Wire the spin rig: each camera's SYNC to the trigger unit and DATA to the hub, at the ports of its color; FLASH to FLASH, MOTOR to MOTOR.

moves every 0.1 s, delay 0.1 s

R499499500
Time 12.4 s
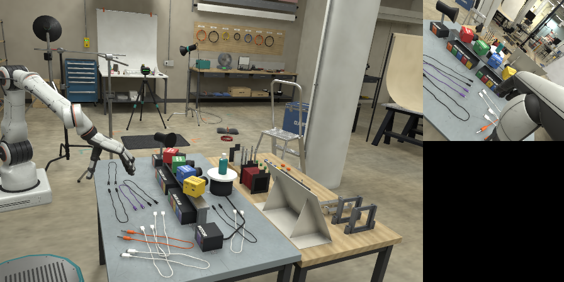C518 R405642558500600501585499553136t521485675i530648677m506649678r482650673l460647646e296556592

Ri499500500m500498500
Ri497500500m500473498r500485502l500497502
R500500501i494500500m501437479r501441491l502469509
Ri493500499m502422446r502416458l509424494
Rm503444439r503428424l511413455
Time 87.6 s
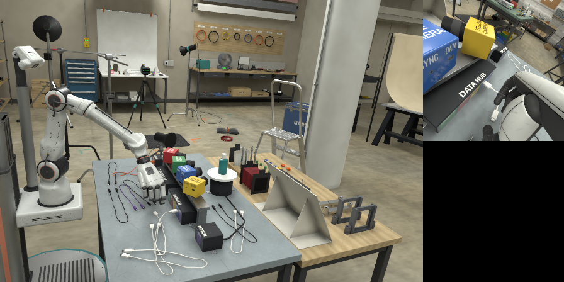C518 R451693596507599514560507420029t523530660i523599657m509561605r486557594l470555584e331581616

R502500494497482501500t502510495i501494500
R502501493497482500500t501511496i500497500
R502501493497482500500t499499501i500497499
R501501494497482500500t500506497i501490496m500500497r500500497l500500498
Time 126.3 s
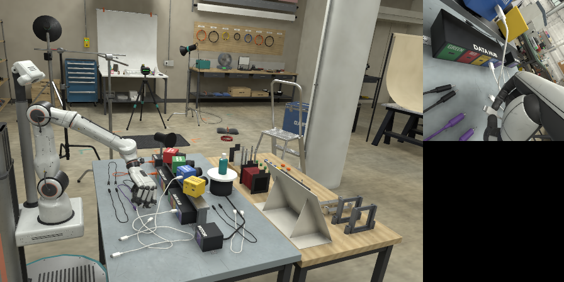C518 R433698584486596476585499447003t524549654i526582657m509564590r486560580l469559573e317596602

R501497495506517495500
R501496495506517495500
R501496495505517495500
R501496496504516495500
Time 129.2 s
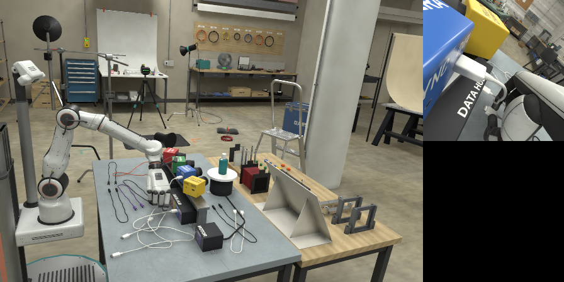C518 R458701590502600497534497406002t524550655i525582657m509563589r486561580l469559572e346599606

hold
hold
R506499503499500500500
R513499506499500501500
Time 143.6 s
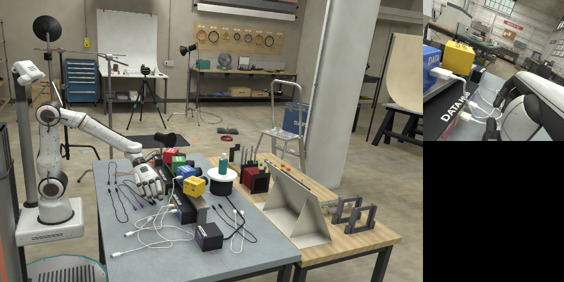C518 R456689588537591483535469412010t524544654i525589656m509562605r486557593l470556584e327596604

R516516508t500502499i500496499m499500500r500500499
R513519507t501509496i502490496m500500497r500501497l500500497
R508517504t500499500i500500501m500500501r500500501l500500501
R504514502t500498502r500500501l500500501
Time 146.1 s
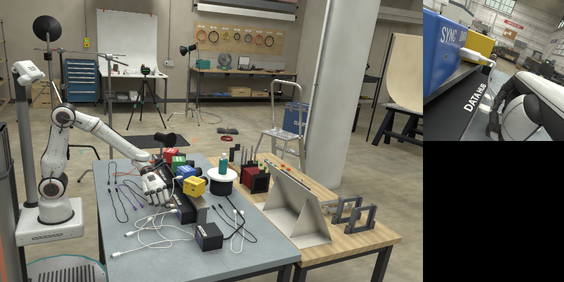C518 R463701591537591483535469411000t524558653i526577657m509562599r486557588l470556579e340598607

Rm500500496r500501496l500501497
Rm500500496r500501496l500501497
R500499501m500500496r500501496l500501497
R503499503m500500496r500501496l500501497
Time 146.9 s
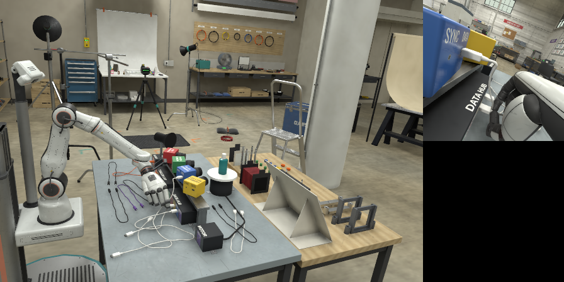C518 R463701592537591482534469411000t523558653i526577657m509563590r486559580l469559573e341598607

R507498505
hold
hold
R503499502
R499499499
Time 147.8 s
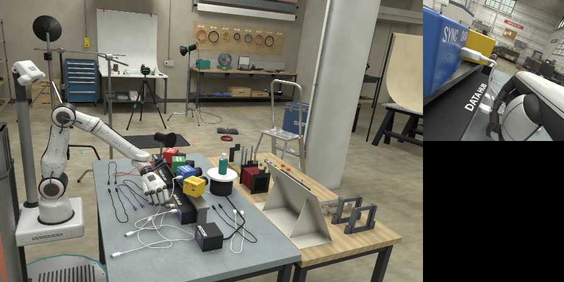C518 R463701592537591483535469411000t523558653i526577657m509564589r486560580l469560572e340598607

Rt502506496i502492493m500497505r500498503l502497504
Rt501489502i499508498m500499509r500497509l501498507
Rt501483504i498514500m500499509r500497512l501498507
Rt500482504i498515500r500499509l500499505
Rt500491500r500500506
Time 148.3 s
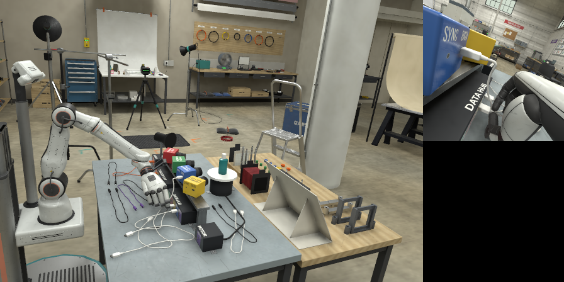C518 R463701592537591483535469412007t525546656i525587656m509562598r486557590l469557579e340598607

Rt500498498i500502500m500500503l500500502
Rm499500506l500500502
Rt500501500l501500502
Rl501500502
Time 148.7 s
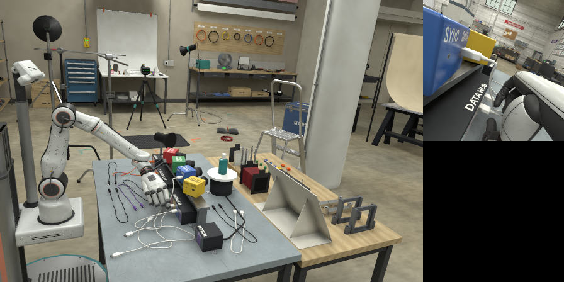C518 R463701592537591483535469412015t524541654i525592656m509562603r486557594l469556582e340598607

Rm500500501
Rl500499502
R497496500
R493489500
R489482498l501500500
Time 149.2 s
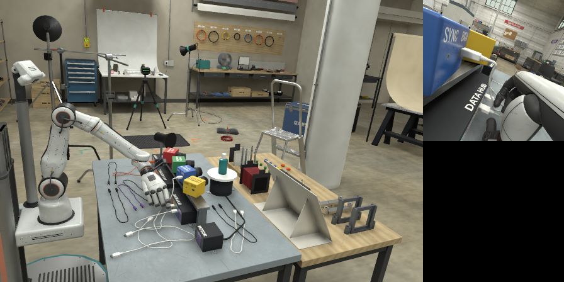C518 R462700592537591483535469412014t524541655i525592656m509562605r486557594l469555585e338597607

R484477493
R483477490
R486481490
R490488493
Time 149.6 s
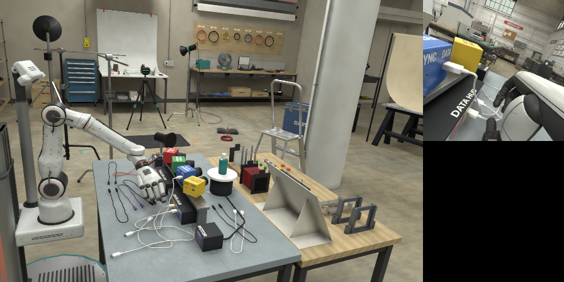C518 R456691589537591483535469412014t524541655i525592656m509562605r486557594l470555585e327596603

hold
hold
hold
hold
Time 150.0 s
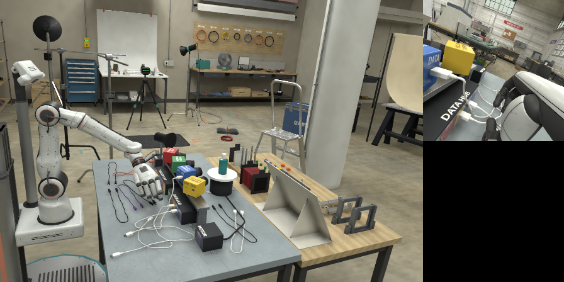C518 R454689588537591483535469412014t524541655i525592656m509562605r486557594l470555585e325596603

R500499500
hold
R498499497501497501500
R496499495502494503500
R493499491502491505500
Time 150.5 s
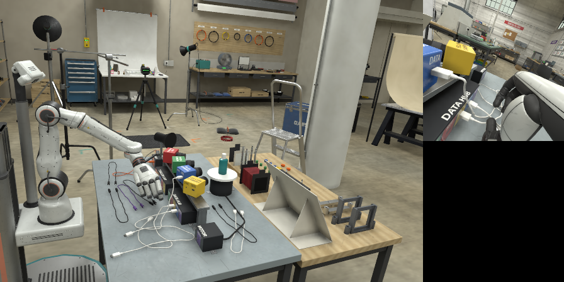C518 R454689588536592485538470412014t524541655i525592656m509562605r486557594l470555585e322596602

R492499489502488507500
R491498489502487507500
R491498489502486507500
R491498489502486508500
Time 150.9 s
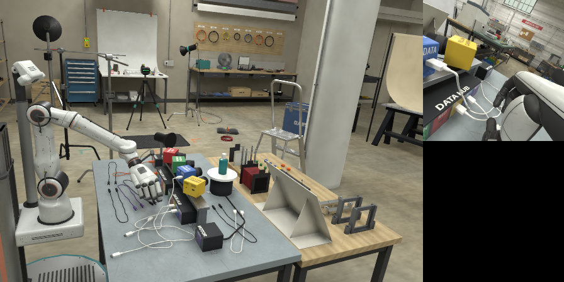C518 R450689584529596494556478420014t524541655i525592656m509562605r486557594l470555584e313596602

R492498489501487508500
R493499490500486508500
R492501490500486508500
R492503490499486507500
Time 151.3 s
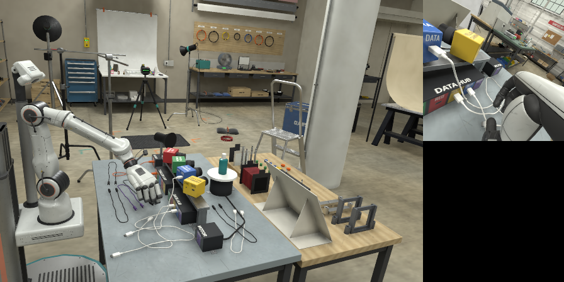C518 R446689580517599501574488434014t524541655i525592656m509562605r486557594l470555584e309597603

R492506490499485507500
R492511490498486508500
R493515491498487507500
R494514493499489506500
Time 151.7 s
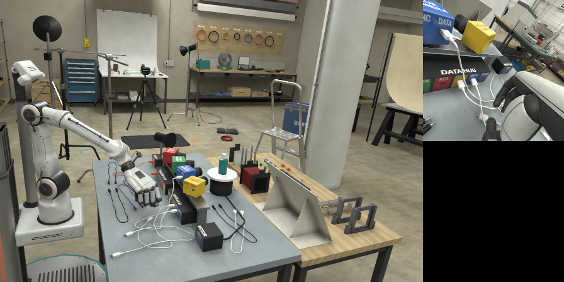C518 R441693576505600501587496452014t524541655i525592656m509562605r486557594l470555584e311597605

R496509495499492504500
R498504497
R499501499499499500500
R499500500
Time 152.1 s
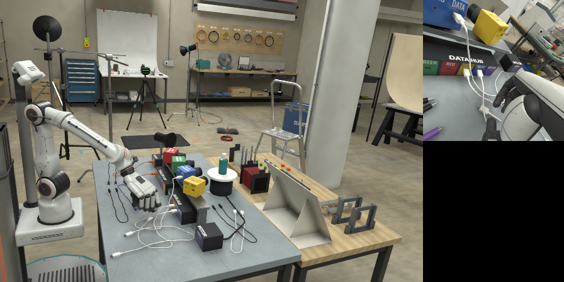C518 R440696574500600501592500460014t524541655i525592656m509562605r486557594l470555584e313596605

R499500500500500500500
hold
hold
hold
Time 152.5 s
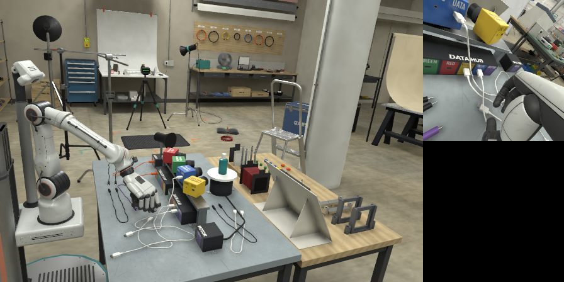C518 R440696574500600500592500461014t524541655i525592656m509562605r486557594l470555584e313596605

hold
R500500501
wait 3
R503506492500500499500
R507511484499500498500
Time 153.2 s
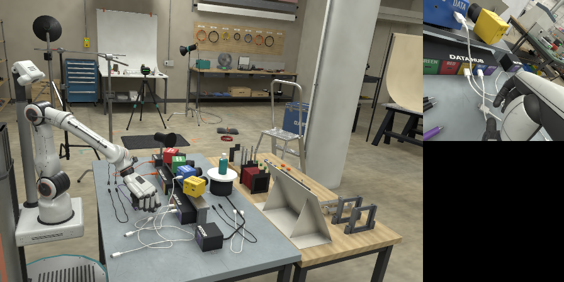C518 R440697574501600500592500461014t524541655i525592656m509562605r486557594l470555584e314596605

R509516481499500497500
R509517481499500497500
R506517487499501498500
R502514495
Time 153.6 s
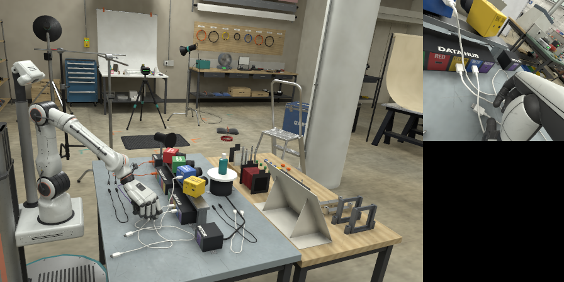C518 R444704566504600499592496461014t524541655i525592656m509562605r486557594l470555584e321596603

R500511501
R500508504500500501500
R500504507501500503500
R501502509501500503500
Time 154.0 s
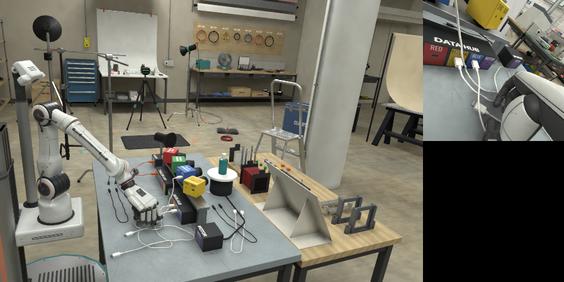C518 R444708566503600499592497460014t524541655i525592656m509562605r486557594l470555584e324596602

R501501510
R501501510i500499500
R502501511
R502501510
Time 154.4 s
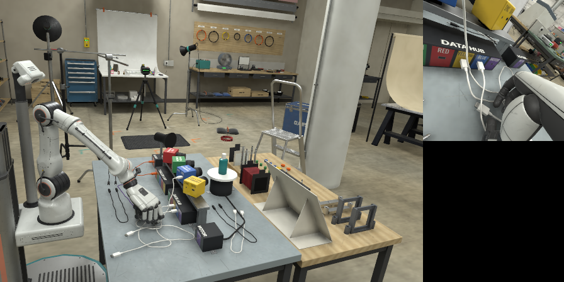C518 R445709570501600500592499460014t524541655i525592656m509562605r486557594l470555584e324596602

R501501507
R500501503501499501500
Ri499499501
R499501500
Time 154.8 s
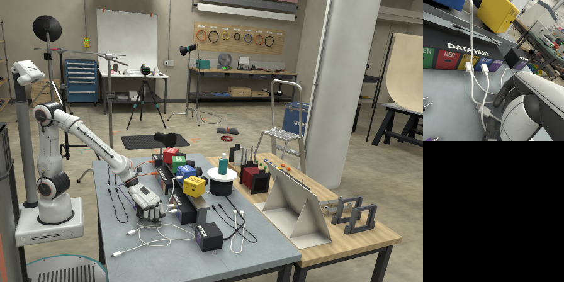C518 R445709573500600500592500460014t524541655i525592656m509562605r486557594l470555584e324596602

hold
hold
R497501502500499500500
R496500504500498500500
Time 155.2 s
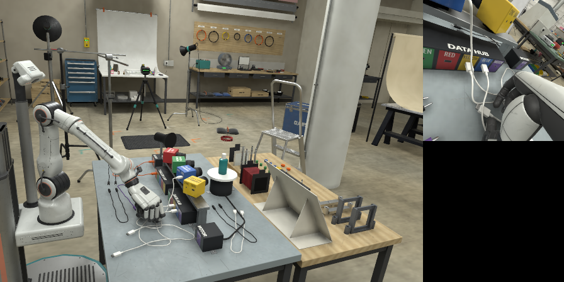C518 R445708573501600501592499461014t524542655i524592657m509562605r486557594l470555584e324596602

R497499507500498501500
R500500509
R502501508
R502502507
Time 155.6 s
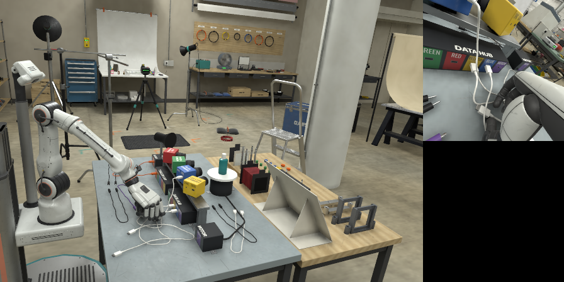C518 R445708576500600500593500462014t524542655i524591657m509562605r486557594l470555584e323596602

hold
hold
R500501501
hold
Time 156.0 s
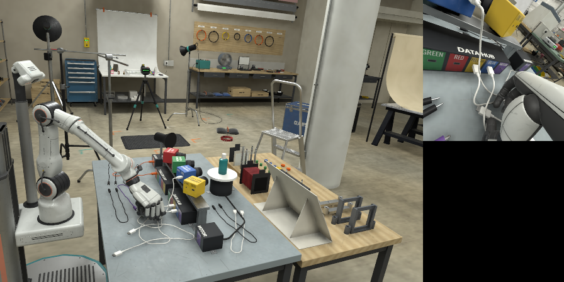C518 R445708577500600500593500463014t524541655i524591657m509562605r486557594l470555584e324596602

R500501502i499500500
R501501506
R502500511
R502500509t500501499
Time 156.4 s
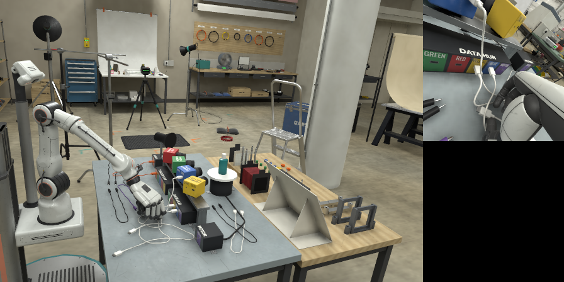C518 R446708579500600501593500462014t524541655i524591657m509562605r486557594l470555584e324596602

hold
hold
hold
Rt500503500i500497500
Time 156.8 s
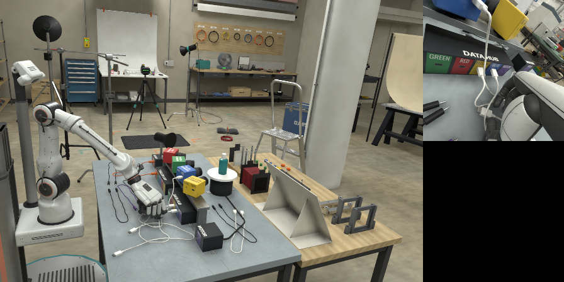C518 R446708580500600501593500463013t524542654i524591657m509562605r486557594l470555584e324596602

Rt500504500i500495500
hold
Rt500498501i500495500
Rt500497500i500495500
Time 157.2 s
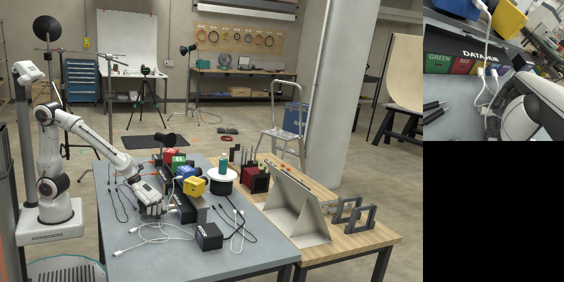C518 R446708580500600501593500463008t524545654i525588657m509561605r486557594l470555584e324596602

Ri501495500
Ri501495500
Ri501495500
Ri500495500
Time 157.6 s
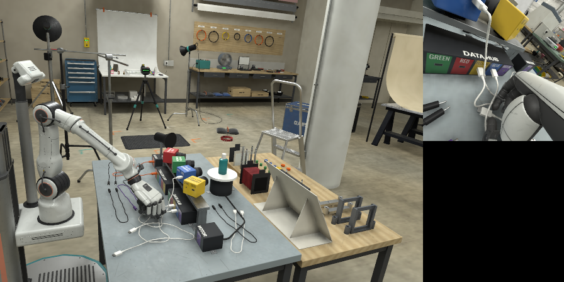C518 R446708580500600501593500463008t524542654i526582657m509561605r486557594l470555584e324596602

Ri500495500
Ri500495500
Ri500495500
Ri501495500
